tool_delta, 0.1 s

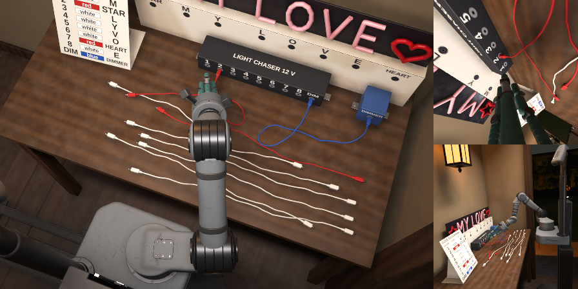R -45 1393 753, -5 52 85, 3 85 -52, 26. Base. Camera 1522, -1 93 36, 100 1 0

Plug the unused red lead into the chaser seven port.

R483499469501484491500 B500500500
